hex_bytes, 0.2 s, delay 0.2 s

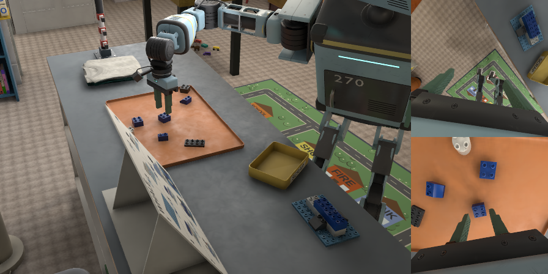R -142 726 1293, 0 100 -1, -66 1 75, 43. L 541 545 874, 0 100 0, -89 0 46, 110. Base. Camera 780, 0 55 84, 100 0 0

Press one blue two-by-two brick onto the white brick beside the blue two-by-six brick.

7FD8028758008008009AF800800800800800800000800800800
